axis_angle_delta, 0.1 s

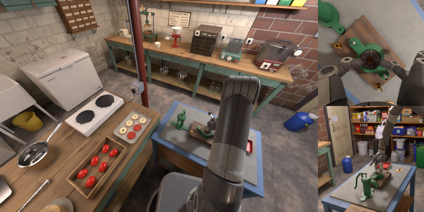R 613 -125 913, 23 13 -97, 47 -88 0, 44, tips 0 -35 158, 30 123 158, 0 32 160, -30 125 157. Base. Camera 18 173 1771, 66 14 -74, 21 -98 0

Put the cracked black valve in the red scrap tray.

position: 0.0 0.1 -0.7; rotation: -0.15 0.69 0.70 0.7; gripper: 3.2; thumb: 0.0 1.0 0.0; index: 0.0 0.2 -0.1; middle: 0.0 -0.9 0.0; ring: 0.0 0.1 0.0
base: 0.0 0.0 0.0
